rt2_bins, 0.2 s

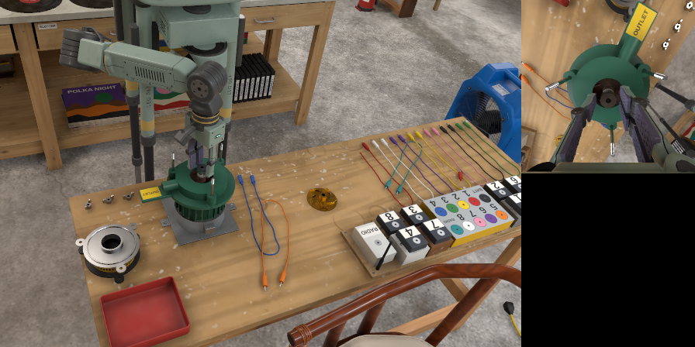R 554 -112 191, 0 0 -100, -91 -41 0, 38. Base. Camera 1357 -430 998, -62 38 -69, 41 90 13

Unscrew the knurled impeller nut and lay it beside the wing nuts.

0 128 128 128 129 129 39 174 128 128 128
